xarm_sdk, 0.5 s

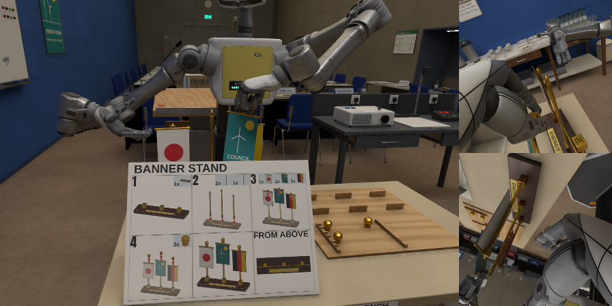R 407 -427 293, 23 91 33, -10 36 -93, 104, tips 9 -10 133, 25 112 135, 7 113 135, -11 113 131. L 519 -96 327, -29 -25 -92, -12 97 -22, 1, tips 17 -39 134, 17 -64 136, 7 -48 68, -11 -46 60. Base. Camera 1481 -293 509, -94 15 -31, 15 99 2
right.set_servo_cartesian([407.2, -427.3, 293.1, -70.2, 10.3, -10.4])
right.set_gripper_position(850)
right.move_thumb(8.8, -10.0, 133.1)
right.move_index(24.9, 112.3, 134.9)
right.move_middle(6.5, 112.7, 135.3)
right.move_ring(-11.4, 113.1, 131.3)
left.set_servo_cartesian([518.6, -95.9, 327.1, -166.4, -18.0, -177.3])
left.set_gripper_position(10)
left.move_thumb(16.6, -38.8, 134.1)
left.move_index(16.9, -64.0, 135.6)
left.move_middle(7.4, -48.4, 68.0)
left.move_ring(-10.8, -46.3, 60.1)
base.move(0.0, 0.0, 0.0)

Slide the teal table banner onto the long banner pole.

right.set_servo_cartesian([406.9, -428.2, 292.6, -70.2, 10.3, -10.4])
left.set_servo_cartesian([490.6, -188.5, 351.6, -177.5, -34.3, -174.7])
left.set_gripper_position(0)
left.move_thumb(21.1, -75.3, 115.9)
left.move_index(24.3, -28.9, 116.6)
left.move_middle(7.3, -47.6, 68.3)
left.move_ring(-10.8, -46.1, 60.4)
